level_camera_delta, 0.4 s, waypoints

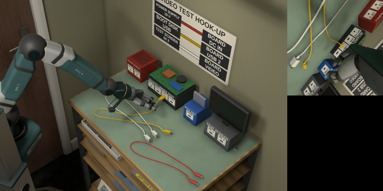R 42 1277 1244, 84 36 -39, 23 42 88, 9, tips 16 30 125, 16 64 125, 6 43 74. Base. Camera 1382, 0 70 72, 100 0 0

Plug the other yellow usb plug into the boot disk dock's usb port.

R541526442548541499499t500500500i500500500m500500500 B500500500
